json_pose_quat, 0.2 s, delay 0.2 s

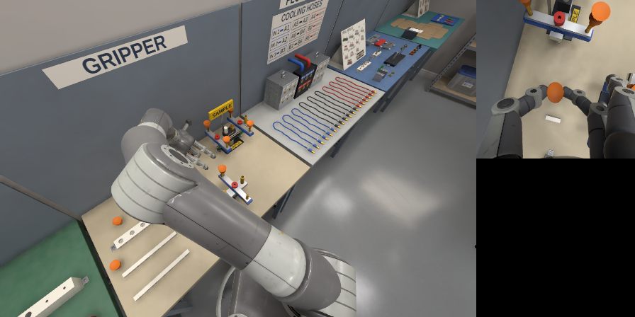R 522 473 1028, 34 -16 -93, -40 -91 1, 22, tips 0 -25 175, 30 100 174, 0 20 177, -30 97 175. Base. Camera 13 169 1725, 59 10 -80, 17 -99 0
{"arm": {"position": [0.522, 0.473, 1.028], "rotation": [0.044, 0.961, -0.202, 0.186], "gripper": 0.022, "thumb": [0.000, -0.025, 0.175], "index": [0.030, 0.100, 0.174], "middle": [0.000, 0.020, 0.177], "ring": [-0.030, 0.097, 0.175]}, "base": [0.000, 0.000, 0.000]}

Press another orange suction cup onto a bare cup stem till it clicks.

{"arm": {"position": [0.416, 0.448, 1.055], "rotation": [0.041, 0.974, -0.121, 0.188], "gripper": 0.007, "thumb": [0.000, -0.016, 0.172], "index": [0.030, 0.097, 0.175], "middle": [0.000, 0.007, 0.172], "ring": [-0.030, 0.095, 0.176]}}
